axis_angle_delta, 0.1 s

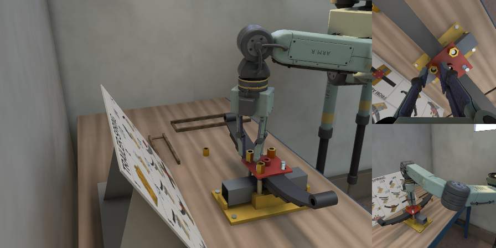R 751 116 135, 1 1 -100, -50 86 0, 27. Base. Camera 1268 666 515, -49 -78 -39, -84 54 -3

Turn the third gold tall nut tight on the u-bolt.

position: -0.2 0.3 0.0; rotation: -0.02 0.00 1.00 28.5
base: 0.0 0.0 0.0
